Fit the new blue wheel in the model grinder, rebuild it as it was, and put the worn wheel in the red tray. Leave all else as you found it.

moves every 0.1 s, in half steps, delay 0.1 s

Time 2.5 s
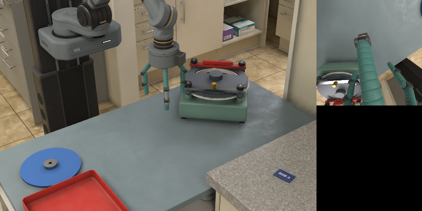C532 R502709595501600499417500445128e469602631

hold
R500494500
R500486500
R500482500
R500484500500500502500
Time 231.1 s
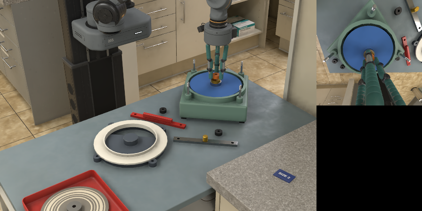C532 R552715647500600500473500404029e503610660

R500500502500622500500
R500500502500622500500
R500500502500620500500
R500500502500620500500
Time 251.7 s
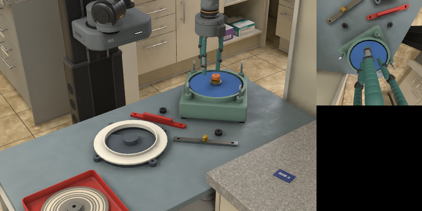C532 R539700629501600500402500479064e489603652

R441502414500412500500
R439502415502412500500
R439506415500414500500
R442520418500414500500
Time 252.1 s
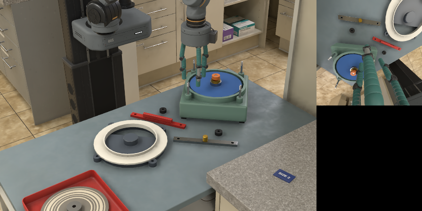C532 R528700613500600500429500430066e484604645

R447534421500412500500
R448548425500414500500
R450556427500414500500
R450558429498414500500e479546449
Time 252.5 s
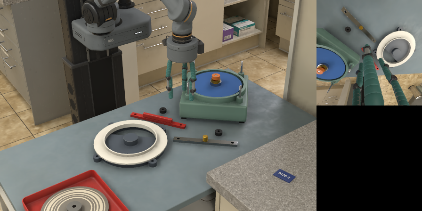C532 R516707596500600501485501401066e478609634

R451558431498414498500
R451558431500412498500
R453558432500412498500
R461558441500414498500
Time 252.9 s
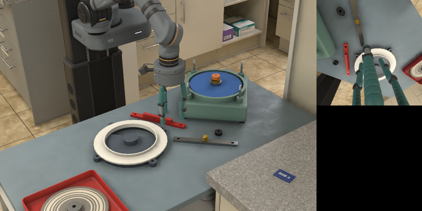C532 R503721579500600501555501416066e473623620

R468556454498418498500
R480546472498438500500
R491532488498462500500
R501516496
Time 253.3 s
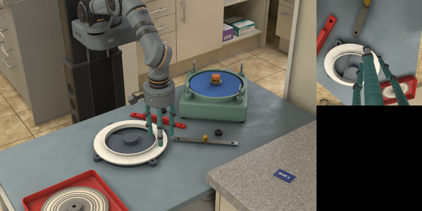C532 R498732571500600501588500452066e471630615

R500504500498496500500
hold
R500500500
hold
